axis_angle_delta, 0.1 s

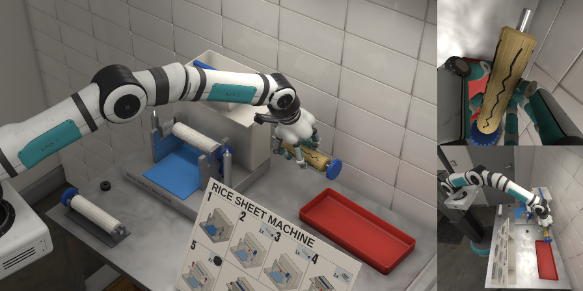R 873 -154 189, 41 -3 -91, 80 -47 38, 29, tips 0 -49 146, 13 -1 149, 5 5 144, -4 11 148, -45 -18 146. Base. Camera -199 -1166 1438, 47 60 -65, 78 -63 -3

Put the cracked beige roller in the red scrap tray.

position: 0.0 -0.5 0.0; rotation: 0.96 0.25 -0.10 0.3; gripper: 2.7; thumb: 0.0 2.3 -0.7; index: -3.3 0.7 -2.6; middle: -1.0 -2.1 -1.5; ring: 1.7 -2.9 -2.7; little: 2.7 2.3 -1.2
base: 0.8 -4.3 0.0
